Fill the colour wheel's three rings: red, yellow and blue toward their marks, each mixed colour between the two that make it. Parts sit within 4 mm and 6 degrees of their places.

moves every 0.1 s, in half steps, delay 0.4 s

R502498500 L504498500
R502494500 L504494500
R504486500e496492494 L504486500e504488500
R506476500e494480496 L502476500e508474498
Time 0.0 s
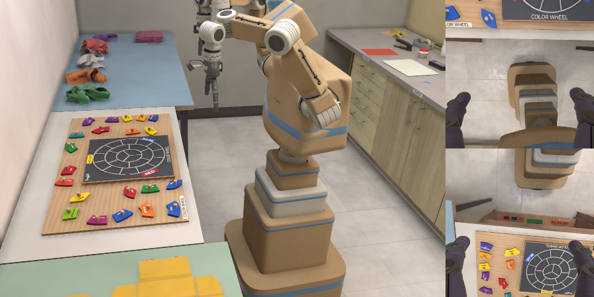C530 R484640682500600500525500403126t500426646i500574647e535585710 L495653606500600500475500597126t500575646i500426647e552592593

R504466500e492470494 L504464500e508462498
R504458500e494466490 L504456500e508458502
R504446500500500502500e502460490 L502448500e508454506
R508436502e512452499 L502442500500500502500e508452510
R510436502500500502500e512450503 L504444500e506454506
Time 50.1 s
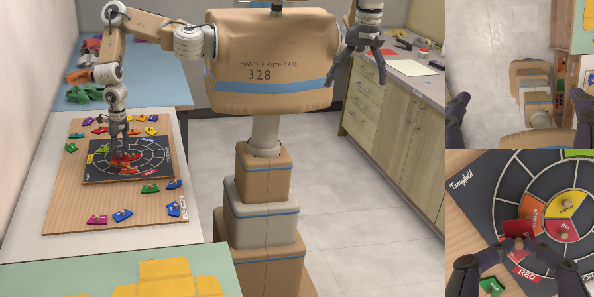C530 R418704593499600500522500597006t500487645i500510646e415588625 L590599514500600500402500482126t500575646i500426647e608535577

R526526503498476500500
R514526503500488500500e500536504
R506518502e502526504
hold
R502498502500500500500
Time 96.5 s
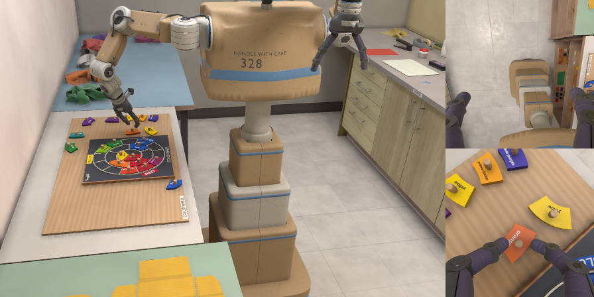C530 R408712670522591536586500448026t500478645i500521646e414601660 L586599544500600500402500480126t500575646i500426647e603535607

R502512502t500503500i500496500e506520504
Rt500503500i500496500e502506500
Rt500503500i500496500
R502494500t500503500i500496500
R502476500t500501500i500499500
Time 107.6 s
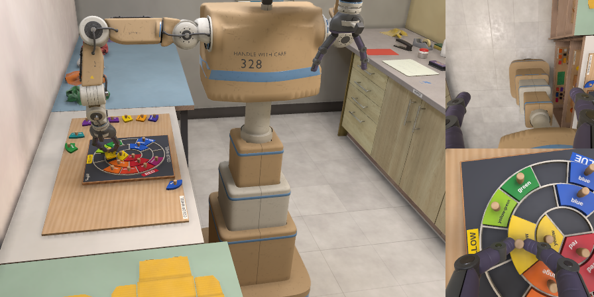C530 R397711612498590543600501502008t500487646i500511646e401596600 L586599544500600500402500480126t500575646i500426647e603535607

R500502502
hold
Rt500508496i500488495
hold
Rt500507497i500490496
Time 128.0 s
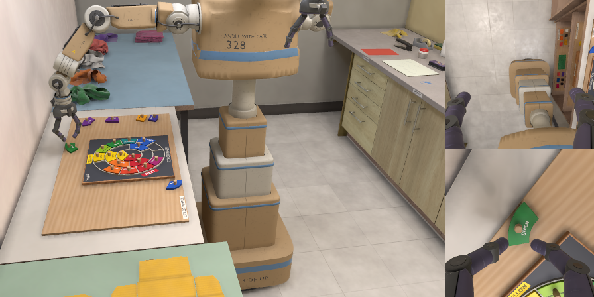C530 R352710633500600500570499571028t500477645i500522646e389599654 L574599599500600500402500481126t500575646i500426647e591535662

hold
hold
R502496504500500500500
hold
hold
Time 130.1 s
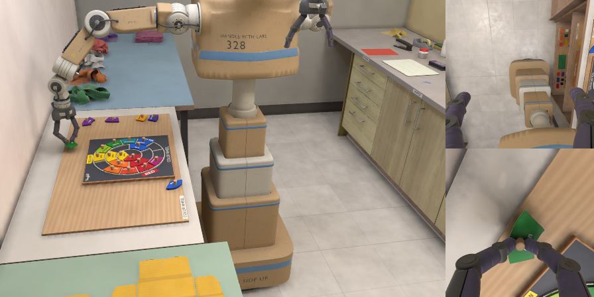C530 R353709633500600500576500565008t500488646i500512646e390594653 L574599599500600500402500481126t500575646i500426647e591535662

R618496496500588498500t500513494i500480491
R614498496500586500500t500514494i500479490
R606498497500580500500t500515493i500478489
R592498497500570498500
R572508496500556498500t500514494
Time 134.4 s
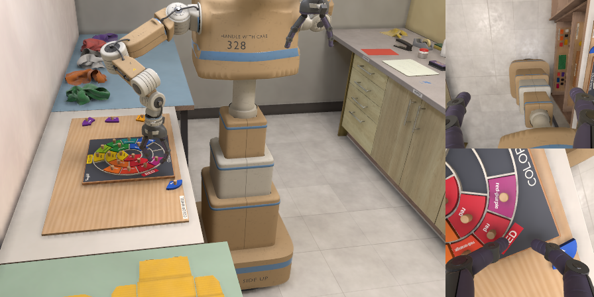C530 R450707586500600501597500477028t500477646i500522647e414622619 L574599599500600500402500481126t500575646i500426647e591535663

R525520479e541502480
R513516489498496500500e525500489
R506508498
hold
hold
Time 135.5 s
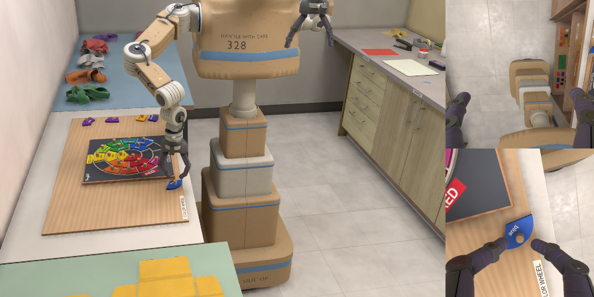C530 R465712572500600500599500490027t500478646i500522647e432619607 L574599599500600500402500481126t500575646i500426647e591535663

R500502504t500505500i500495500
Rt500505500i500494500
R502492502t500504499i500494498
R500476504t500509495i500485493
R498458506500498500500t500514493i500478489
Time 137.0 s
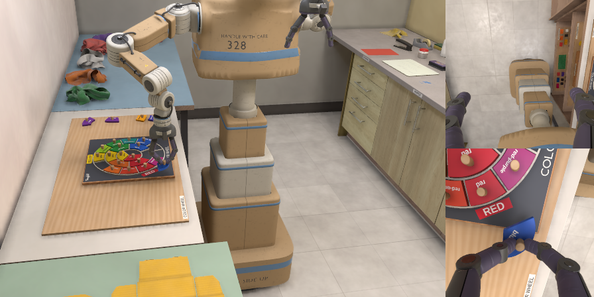C530 R451704587500600500589500545006t500488645i500512646e413612617 L574599599500600500402500481126t500575646i500426647e591535663

R430498580502414500500
R432498577502416502500
R437496571500422502500
R449498563500434500500
R458508550500446500500
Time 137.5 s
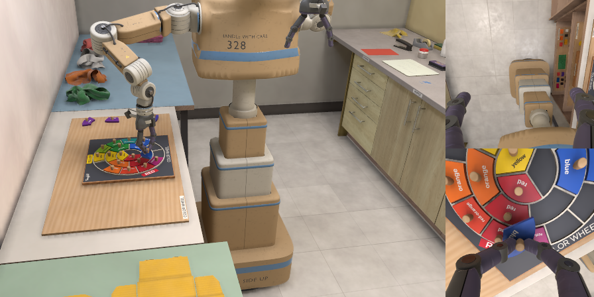C530 R432704607500600500533500594006t500489645i500512646e396607637 L574599599500600500402500481126t500575646i500426647e591535663

R468518538500460500500
R479526523500476500500
R491526512500488500500
R498516504
R502504504500498500500
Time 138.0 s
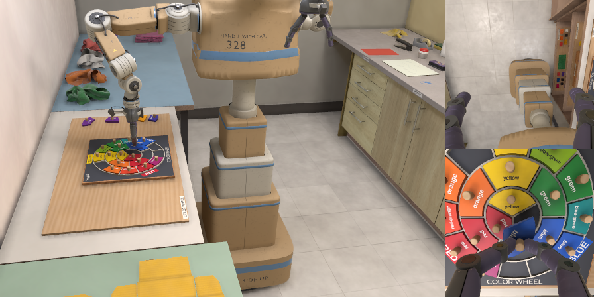C530 R419706622500600500479500598006t500489645i500512646e390602652 L574599599500600500402500481126t500575646i500426647e591535662

hold
hold
R502500502500502502500
R502506502500502504500
R502510502
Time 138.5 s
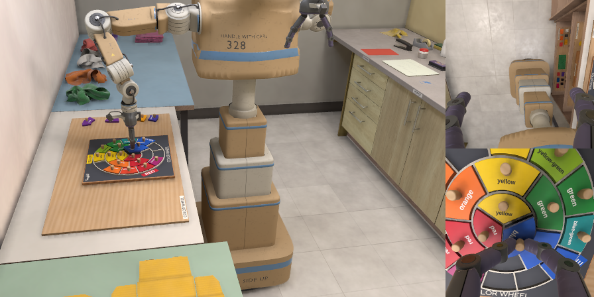C530 R418710623500600500473500596006t500489645i500512646e390603652 L574599599500600500402500481126t500575646i500426647e591535662

R502512502
R502510504
R502508504
hold
hold
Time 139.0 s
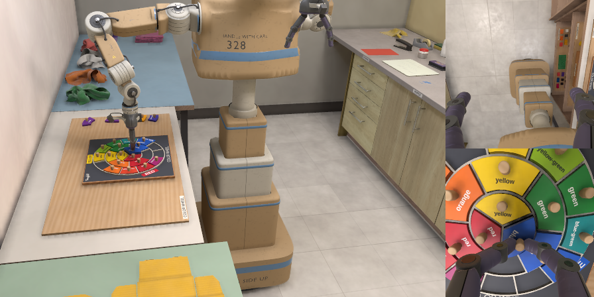C530 R418713623498600501474499597006t500489645i500512646e390604650 L574599599500600500402500481126t500575646i500426647e591535662

R500496502
hold
hold
hold
Rt500508497i500489496
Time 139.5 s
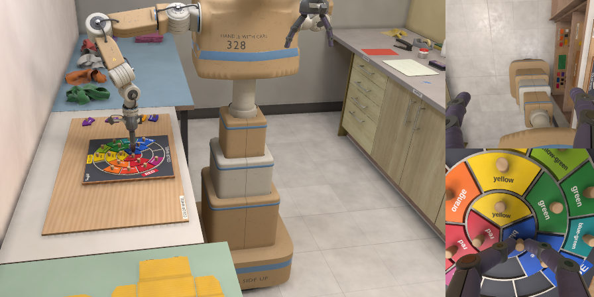C530 R418714623498600501474499597006t500489645i500512646e391605650 L574599599500600500402500481126t500575646i500426647e591535662

R502496502t500501500i500499500
Rt500498500i500502500
R502492502t500496500i500504500
R502480502t500491499i500508499
R500466504t500491500i500509500
R493462512t500494500i500506500
R479466525500502500500
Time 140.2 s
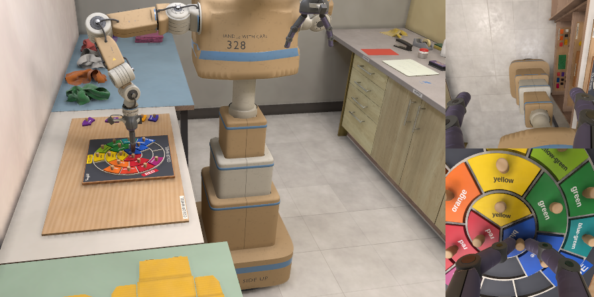C530 R418714623498600501474499597011t500487646i500514647e391605650 L574599599500600500402500481126t500575646i500426647e591535662

R460478544500504500500
R445492565500504500500e488472575 Le496502496
R428498582500506500500
R420498590498506498500
R415496596500506500500
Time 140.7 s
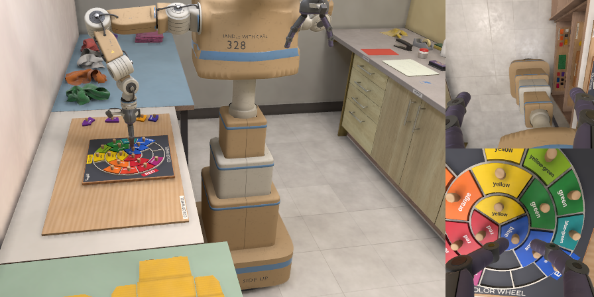C530 R415707626498600500475499597027t500478646i500522646e388599659 L574599599500600500402500481126t500575646i500426647e591535662

R415496596500506500500e510466578
R415496596500506500500e514474571
R415496596498506500500
R415496596500508500500
R415496594500508500500
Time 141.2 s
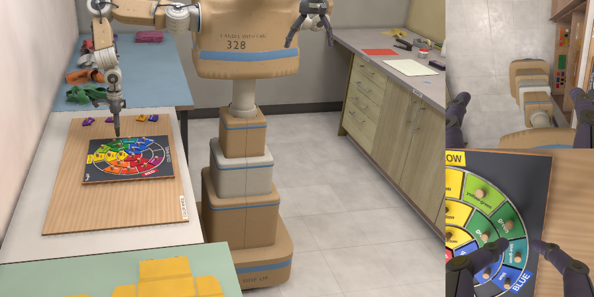C530 R395706648499600501480499598028t500478646i500522646e388590681 L574598599500600500402500481126t500575646i500426647e591535662

R416498592500506500500
R418498592500506500500e503516522
R424496588500506500500
R436498575500506500500
R449508559500504502500
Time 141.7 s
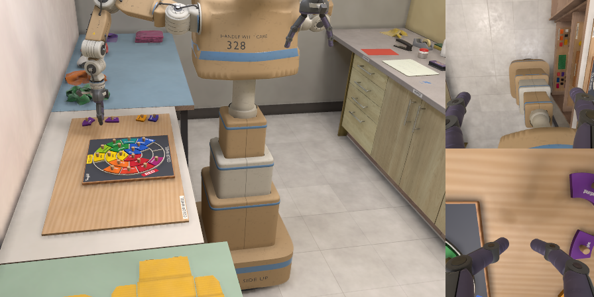C530 R372706673500600500486500599028t500478646i500522646e391586691 L574599599500600500402500481126t500575646i500426647e590536662

R462520542e501548514
R477522525e503550520
R491516514500502500500e503542518
R498508508e500524506
Re500510500
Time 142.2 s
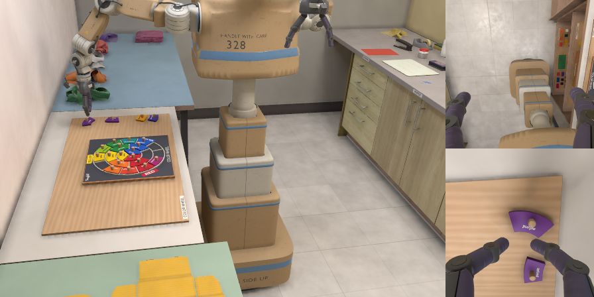C530 R355708692500600500490500600028t500478646i500522646e391594695 L574599599500600500402500481126t500575646i500426647e591535662

hold
hold
R498508500500500502500t500504500i500495500e502520502
R498520500e506540508
R500524500t500504500e506546506
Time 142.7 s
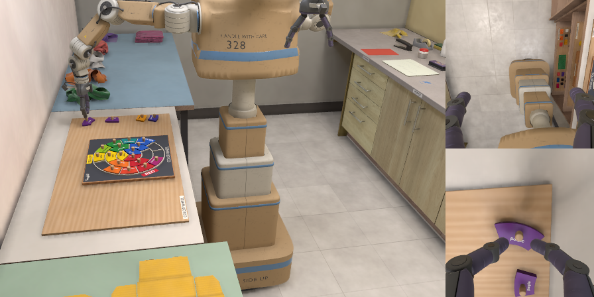C530 R352711694500600500491500600028t500478646i500522646e392600698 L574599599500600500402500481126t500575646i500426647e591536662

R502520502t500504500i500495500e504536500
R504510502t500504500i500495500e500524498
R504502502t500504500
R502496502500500500500t500504500i500495500
R502494502t500504500i500496500
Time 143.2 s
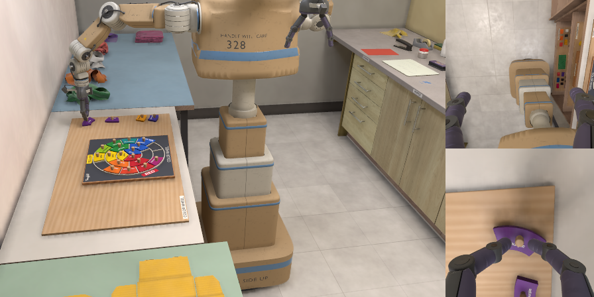C530 R352716694500600500491500600019t500482646i500517646e393607699 L574599599500600500402500481126t500575646i500426647e591535662

R502476500t500502499i500496498
R506458496500504500500t500507496i500487494
R517446489500514500500t500513493i500479489
R531444476500528500500t500515493i500478489
R548456460500546500500
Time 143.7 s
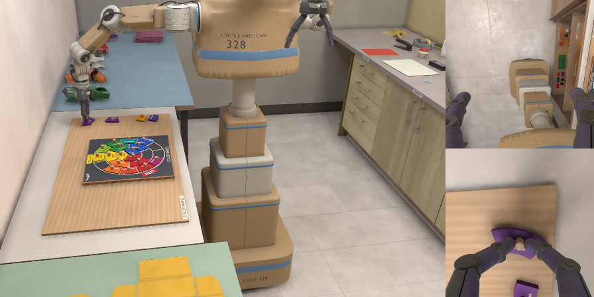C530 R352716694500600500491500600010t500487646i500513647e394607700 L574599599500600500402500480126t500575646i500426647e591535662

R563472445498562498500
R581486430498578498500e516514531
R590494421500588498500e513532519 Le496504500
R594496417500592500500e506540508
R596496415500594500500
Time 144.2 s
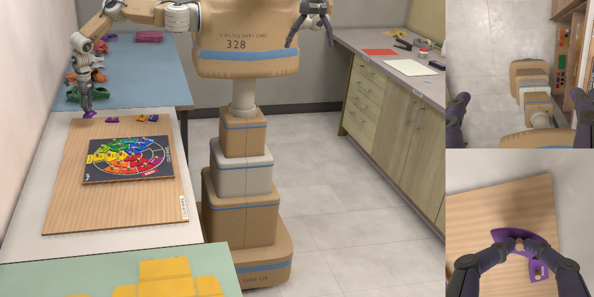C530 R359705687499600500517500599006t500488645i500511646e397597707 L574599599500600500402500481126t500575646i500426647e591535662

R594498415500594498500e480524463
R596498413498596498500e473520447
R596498415498596498500e471522433
R594496417500596498500e464510412
R596498415500598498500e460502388
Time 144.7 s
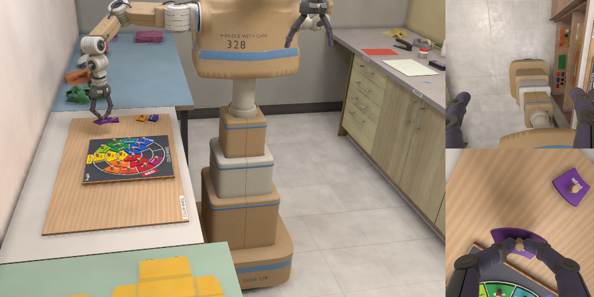C530 R382704666499600500582501558006t500488645i500511646e397605708 L574599599500600500402500480126t500575646i500426647e591535662

R596496415500598498500e465484360
R592496417500594498500e478468337
R596496419500594498500e495470326
R591498427500586498500
R579500438498576498500
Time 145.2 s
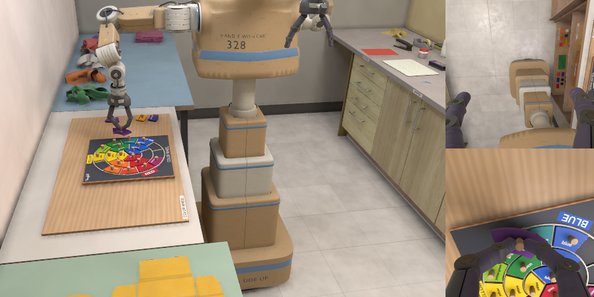C530 R407704644499600500597501477006t500488645i500511646e388607682 L574599599500600500402500481126t500575646i500426647e591535662

R560508451498560498500
R542518464500544498500
R525524479500526498500e522514457
R513526489498514500500e513520477
R506516498498506500500
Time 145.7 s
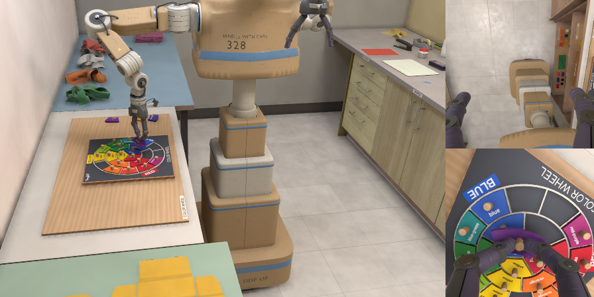C530 R429704624499600500555501417006t500488645i500511646e392603644 L574599599500600500402500481126t500575646i500426647e591535663

hold
hold
hold
R502500502498504502500
R502504500496506504500
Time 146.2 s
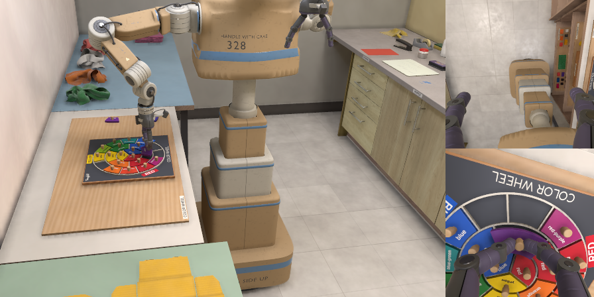C530 R434710620500600500540500408006t500488645i500511646e396606638 L574599599500600500402500481126t500575646i500426647e591535663

R502510502
R500512502498502502500
R500510502
R502506504
R502502502
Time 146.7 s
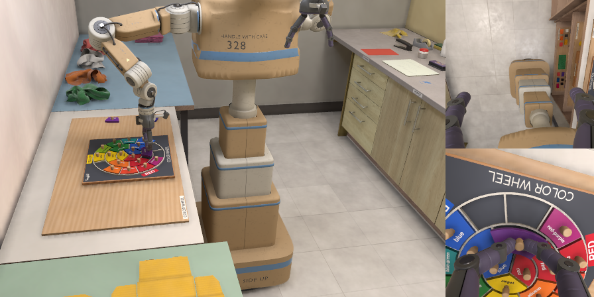C530 R434711619498600499537499407006t500488645i500511646e396607637 L574599599500600500402500481126t500575646i500426647e591535663

hold
hold
hold
Rt500507497i500489495
Rt500500501i500499500
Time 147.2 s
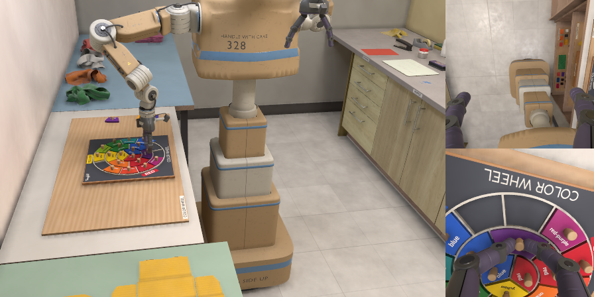C530 R434714619498600498537499407006t500488645i500511646e397608636 L574599599500600500402500481126t500575646i500426647e591535663

Rt500498500i500502500
R502492502t500496500i500504500
R502480502t500492500i500509500
R500466504t500492500i500509500
R493462516500498500500t500495500
R483466529500496500500t500498500
R469480552500494500500
R456492572500492500500i500500501
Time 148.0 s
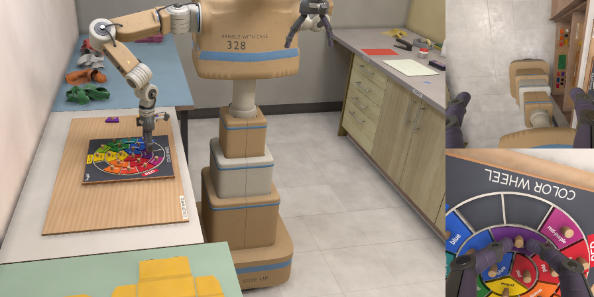C530 R434711619498600498537499407023t500480646i500519646e396606637 L574599599500600500402500481126t500575646i500426647e591535663

R440498591502490500500
R433498601502488500500
R433496605500486500500e493466647
R431496610500486500500e505466648
R433496605500486500500e521466633
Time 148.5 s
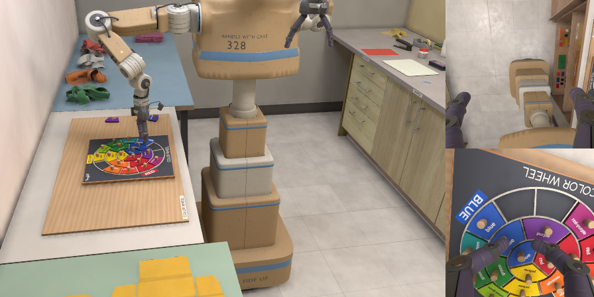C530 R424706634498600499542499409028t500478646i500522647e388602658 L574599599500600500402500481126t500575646i500426647e591535663

R429498608502486500500e532466621
R429498608502486500500e537462604
R431496606500486500500
R431496608500486500500
R431498604500486500500
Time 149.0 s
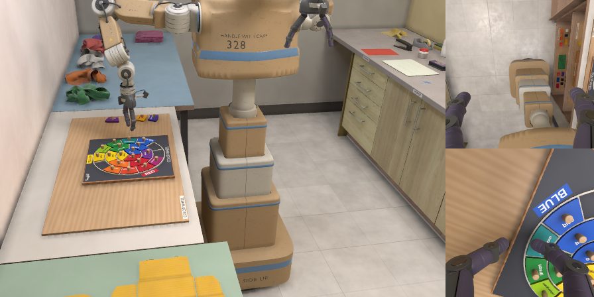C530 R405706662499600499553500415028t500478646i500522647e391593694 L574599599499600500402500481126t500575646i500426647e591536662

R439498593502488500500
R446500585502488500500
R459508566500492500500
R470520548500494500500
R482522531
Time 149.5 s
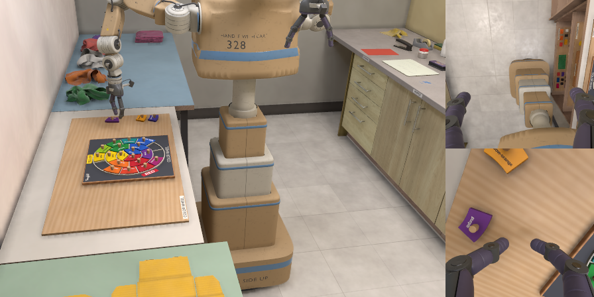C530 R387706688500600500562500422028t500478646i500522647e399586710 L574599599499600500402500481126t500575646i500426647e590536662

R493516516
R498508506
hold
hold
hold
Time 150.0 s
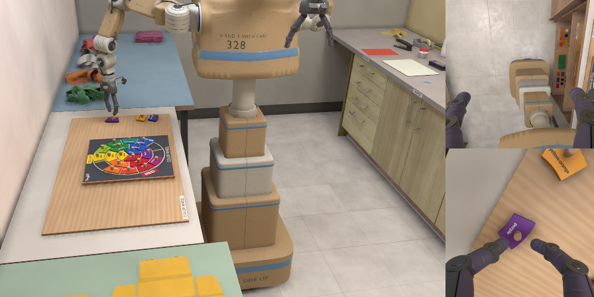C530 R380711699501600500566499425028t500478646i500522647e400589712 L574599599500600500402500481126t500575646i500426647e591535662

hold
hold
R502498500
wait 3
R500510500t500504501i500494500
R498522500e498528502
R498526500t500504500i500494499e502532508
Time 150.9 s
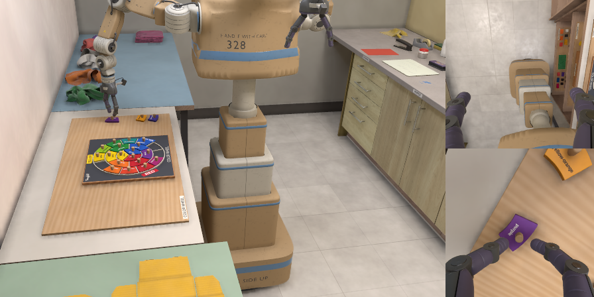C530 R380712699500600500566500425028t500478646i500522647e400590711 L574599599500600500402500481126t500575646i500426647e591535662

R500520502t500506500i500494500e504530510
R502510504t500506500i500494500
R502502502t500505500
Rt500502499i500498499
R502494500t500507497i500490495
R502476500500498500500t500512494i500481491
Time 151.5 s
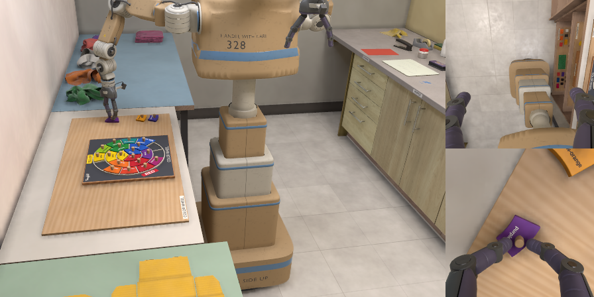C530 R379717699501600500566500425014t500484646i500515647e400596713 L574598599500600500402500481126t500575646i500426647e591535662

R504458498500496500500t500516493i500477489
R515444487500490500500
R527444473500482500500i500478489
R544456452500468500500
R559472431500456500500
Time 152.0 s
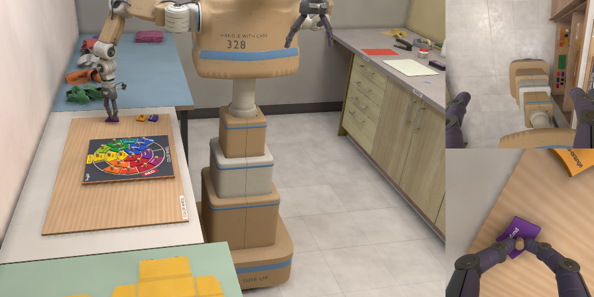C530 R379714699500600500567500426007t500488645i500511646e400593713 L574599599500600500402500481126t500575646i500426647e591535662

R572486416498448500500
R581494406498440500500e472508451
R585498400500436500500e463522436
R585498400500436500500e458528416
R585496402500438498500e459534398
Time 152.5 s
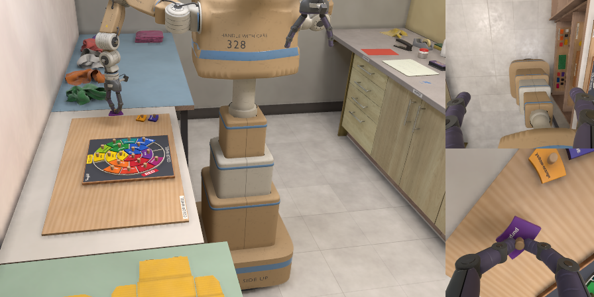C530 R390704687500600501584501446006t500488645i500511646e398583707 L574599599500600500402500481126t500575646i500426647e591535662

R585498404500438498500e466544384
R587498402500436498500e475550367
R587498402500436500500e489560352
R585496402498438500500
R585498404498438500500
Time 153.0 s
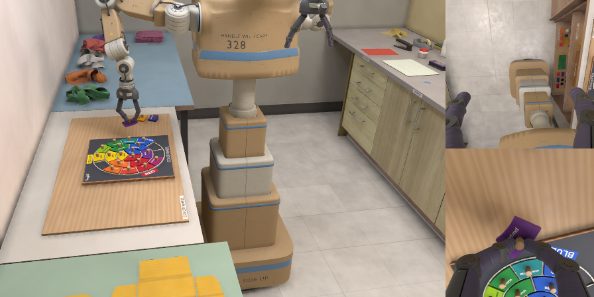C530 R411704661500600501600500500006t500488645i500511646e389591684 L574599599500600500402500481126t500575646i500426647e590536662

R580496412500442500500
R568498421500448500500
R553508441500460500500
R540518458500472500500
R525526477500484500500e530514456
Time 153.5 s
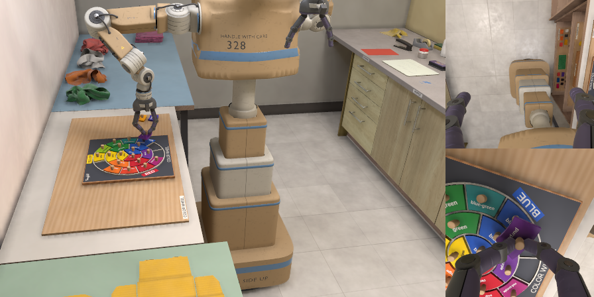C530 R433704635500600500584500554006t500488645i500511646e392605646 L574599599500600500402500481126t500575646i500426647e591535663

R511526487498492500500
R504516496498496500500
hold
hold
hold
